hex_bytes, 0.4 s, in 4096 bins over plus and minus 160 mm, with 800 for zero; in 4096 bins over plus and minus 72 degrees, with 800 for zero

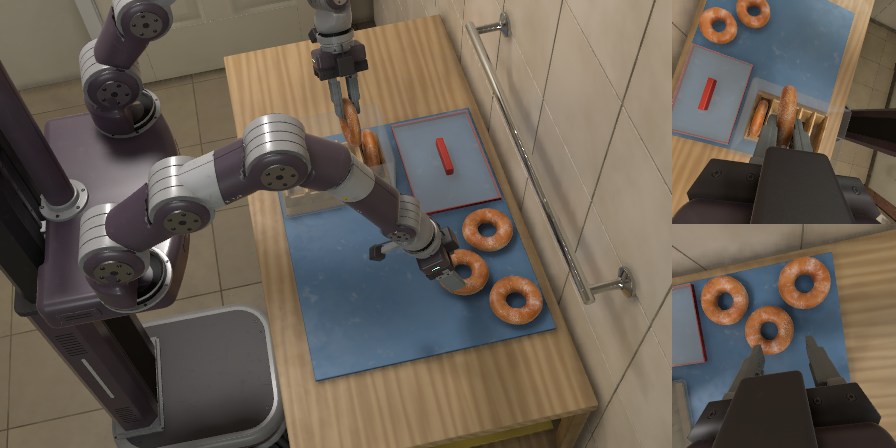R 113 1290 767, 41 91 10, 21 1 -98, 60. L -68 1171 1064, 9 88 -46, -95 -7 -32, 22. Base. Camera 1392, -6 83 56, 100 8 0

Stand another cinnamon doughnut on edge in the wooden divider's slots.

80380091E7F48027FA5CB7527EF7A180C7BC8D0C84800800800
